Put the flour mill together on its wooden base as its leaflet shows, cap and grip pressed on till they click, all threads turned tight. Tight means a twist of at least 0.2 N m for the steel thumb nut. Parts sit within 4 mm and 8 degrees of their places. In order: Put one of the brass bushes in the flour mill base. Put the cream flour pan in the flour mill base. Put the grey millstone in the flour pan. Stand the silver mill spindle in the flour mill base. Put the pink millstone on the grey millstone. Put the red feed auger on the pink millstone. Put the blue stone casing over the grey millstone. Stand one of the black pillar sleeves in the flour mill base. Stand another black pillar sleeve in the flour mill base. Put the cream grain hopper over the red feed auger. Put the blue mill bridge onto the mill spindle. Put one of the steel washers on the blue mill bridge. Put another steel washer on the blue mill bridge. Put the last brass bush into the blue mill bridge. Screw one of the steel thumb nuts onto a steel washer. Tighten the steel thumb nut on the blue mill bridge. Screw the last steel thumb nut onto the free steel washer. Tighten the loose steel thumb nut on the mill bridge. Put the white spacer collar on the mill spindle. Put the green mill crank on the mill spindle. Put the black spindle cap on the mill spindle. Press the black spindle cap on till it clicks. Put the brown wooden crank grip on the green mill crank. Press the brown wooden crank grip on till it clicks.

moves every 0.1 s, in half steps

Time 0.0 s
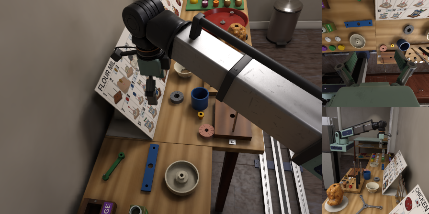C549 R482623371500600500520500598096e500572354

hold
R500494500
R500480500e500480500
R500462500e500462500
R500450500e500450500
R500452500e500450500
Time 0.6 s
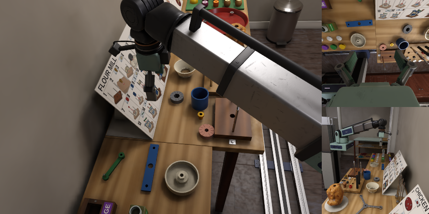C549 R482619371500600500520500598096e500567354

R500464500
R500482500
hold
hold
hold
R513500484500490500500
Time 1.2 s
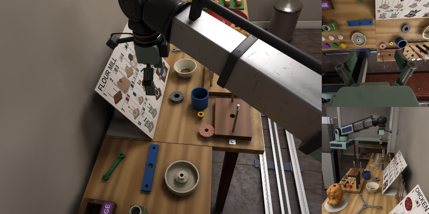C549 R482614371500600500520500598096e500563354

R526500469500478500500
R540502452500468500500
R545502446500464500500
R547506445500462500500
R548508444500460500500
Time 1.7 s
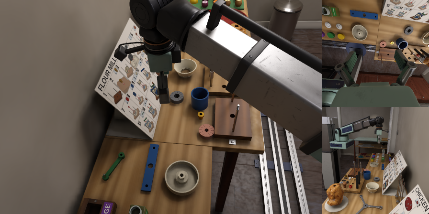C549 R489614362500600500499500600096e507563346

R548510444500460500500
R548512444500460500500
R545512449500464500500
R540510455500468500500
R526508472500478500500
